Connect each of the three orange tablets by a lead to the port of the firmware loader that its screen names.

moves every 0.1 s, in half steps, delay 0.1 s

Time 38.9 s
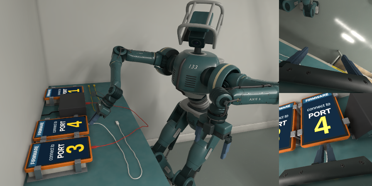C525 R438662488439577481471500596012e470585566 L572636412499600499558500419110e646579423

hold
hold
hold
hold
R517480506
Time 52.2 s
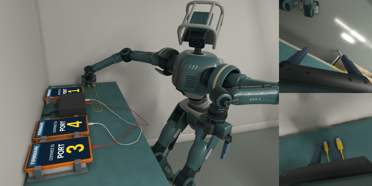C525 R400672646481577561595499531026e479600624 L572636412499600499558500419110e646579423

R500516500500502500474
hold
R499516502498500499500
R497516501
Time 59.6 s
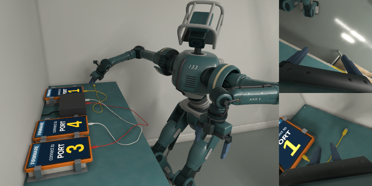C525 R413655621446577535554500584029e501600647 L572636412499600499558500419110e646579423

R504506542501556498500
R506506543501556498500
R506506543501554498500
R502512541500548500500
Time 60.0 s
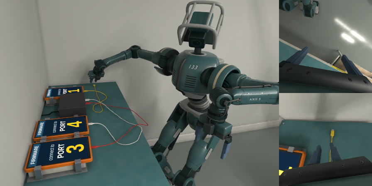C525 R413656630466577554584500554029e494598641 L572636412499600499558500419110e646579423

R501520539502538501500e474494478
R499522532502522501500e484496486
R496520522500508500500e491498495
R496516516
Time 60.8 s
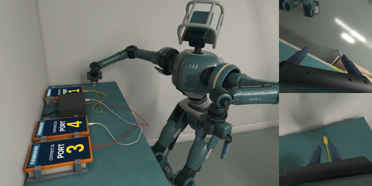C525 R413663641482577562596500528029e488597636 L572636412499600499558500419110e646578423

R500500500
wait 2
R495514519
R491530537500498500500
R489540541500496500500
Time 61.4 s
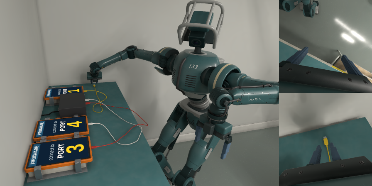C525 R412665644482577562596500528029e488597636 L572636412499600499558500419110e646578423

R491542531500496500500
R494536517
R498526506
R500514500
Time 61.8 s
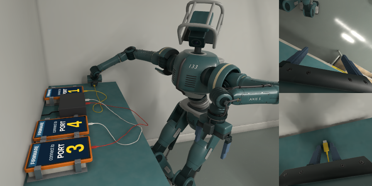C525 R411672649481576562595500530029e487599635 L572636412499600499558500419110e646578423

R500514500498500499471
hold
hold
R497514501
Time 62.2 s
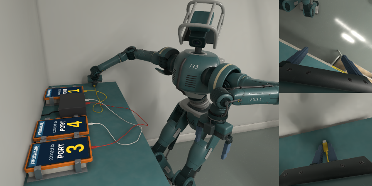C525 R411672649481576562595500530016e487599634 L572636412499600500558500419110e646578423

hold
hold
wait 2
R496488500
R498462495498496499500
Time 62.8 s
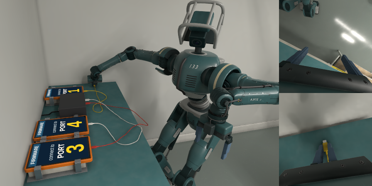C525 R411672649481576562595500530015e487599634 L572636412499600500558500419110e646579423

R507438469500486500500
R520434435500474500500
R528458402500462500500
R534484378500454500500
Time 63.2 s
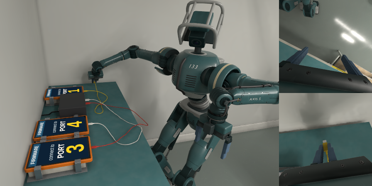C525 R413660639472577558590500543015e492598640 L572636412499600499558500419110e646578423

R536496366500450500500
R539498365500448500500
R539498365500448500500
R539498365500448500500
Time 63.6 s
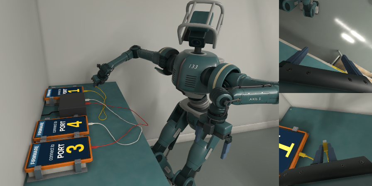C525 R421659611453577544568500573015e495598642 L572636412499600499558500419110e646578423

R540500363498448499500
R540500363498450499500e469490469 Le499500502
R540498363500450500500
R540494361500448500500
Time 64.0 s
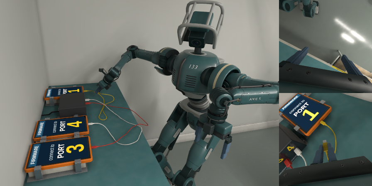C525 R429659582440576523536500593015e490597638 L572636412500600499558500419110e646578423

R544498363501448498500
R543498365498448499500
R543500367498448499500e460488436
R537502371498450499500e460482428
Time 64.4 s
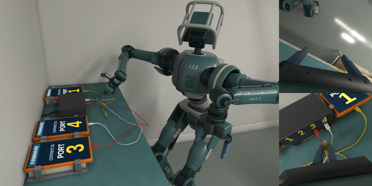C525 R439658552436577499498500600015e481595626 L572636412499600499558500419110e646578423

R514514388500460500500e465492434
R489526413498472499500e473506439
R474526448498484499500e484504462
R468516477
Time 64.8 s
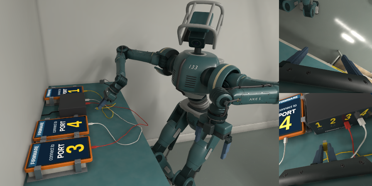C525 R441662529439577482471500596015e473593611 L572636412500600499558500419110e646578423

R472508494
R482504498
R490500498
R494498500
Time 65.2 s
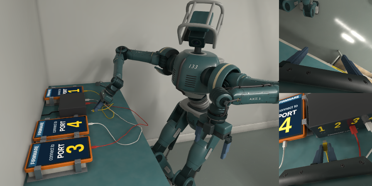C525 R436663527439577481470500595015e472594608 L572636412499600499558500419110e646578423

R496500499
R496500499
hold
hold
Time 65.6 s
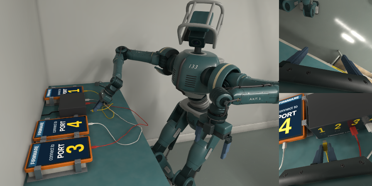C525 R435663527439577481470500595015e472594608 L572636412499600499558500419110e646578423

hold
R491496497500502500500
R479494492
R477494492
R479496492
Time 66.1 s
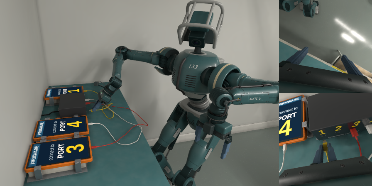C525 R433663526439577481471500596015e471593607 L572636412499600499558500419110e646578423

R481498495
R484500496
R485500494
R483500494
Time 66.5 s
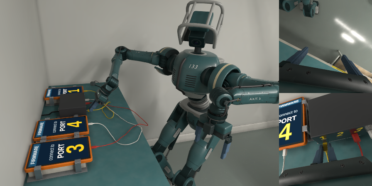C525 R429662525439577481471500596015e471593606 L572636412499600499558500419110e646578423

R479500494
R477500494
hold
hold
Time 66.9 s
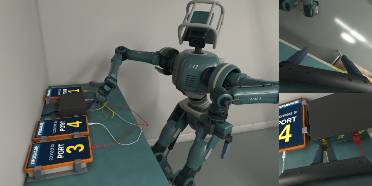C525 R427662525440578482471500596015e471593604 L572636412499600499558500419110e646578423

R490500498
R496500499
R500500500
R504500501
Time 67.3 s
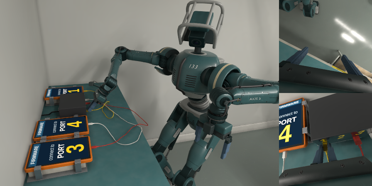C525 R427662525439577482471500596015e471593605 L572636412499600499558500419110e646578423

hold
hold
R504498501500502500514
hold
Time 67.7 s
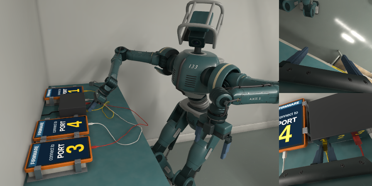C525 R427663525439577481471500596015e471594605 L572636412499600499558500419110e646578423

R502500501500500500500
hold
R500502500
hold
hold
